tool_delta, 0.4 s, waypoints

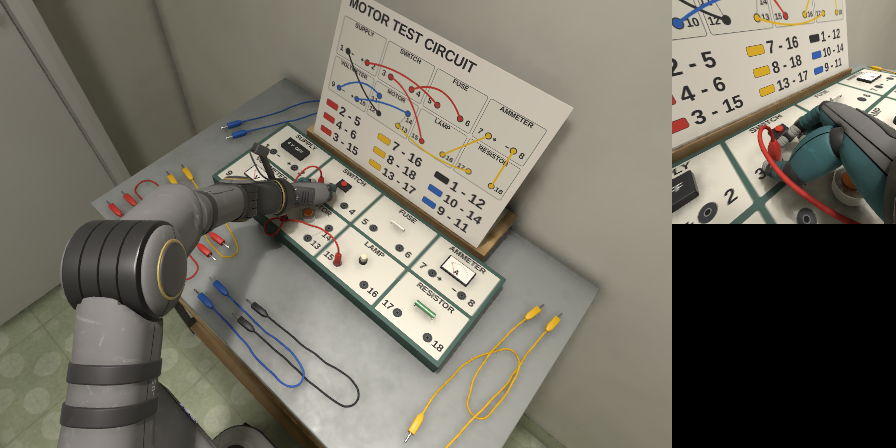R 0 693 537, 16 66 73, 98 0 -21, 12, tips 14 23 104, 13 56 105, 6 38 55. Base. Camera 744, 4 84 54, 100 -4 0

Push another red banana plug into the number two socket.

R504501481500500500501t499500501i500501500m499498507 B500500500
